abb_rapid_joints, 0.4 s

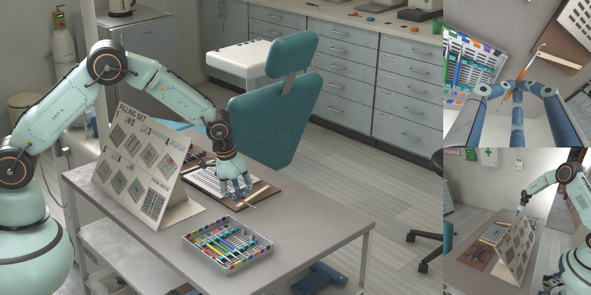R joints 30 37 90 11 36 -37, 527 -296 99, 22 -6 -97, 97 -1 22, 3, tips 0 -11 145, 7 5 145, -7 5 145. Torso joints 305. Base. Camera -466 -1467 1015, 56 70 -44, 77 -63 -3
MoveAbsJ [30.4,37.1,90.0,10.7,35.6,-37.3], vmax, fine, tool0;
g_MoveTo 3.0;
Set_thumb [0.0,-11.2,145.4];
Set_index [7.0,5.2,144.7];
Set_middle [-7.0,5.1,144.6];
Set_torso [304.9];
Set_base [0.0,0.0,0.0];

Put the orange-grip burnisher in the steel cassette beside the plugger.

MoveAbsJ [38.9,40.0,89.1,10.8,40.8,-45.6], vmax, fine, tool0;
g_MoveTo 0.0;
Set_thumb [0.0,-9.2,144.2];
Set_index [4.0,2.2,142.6];
Set_middle [-4.1,2.1,142.6];
Set_base [0.0,0.2,0.0];
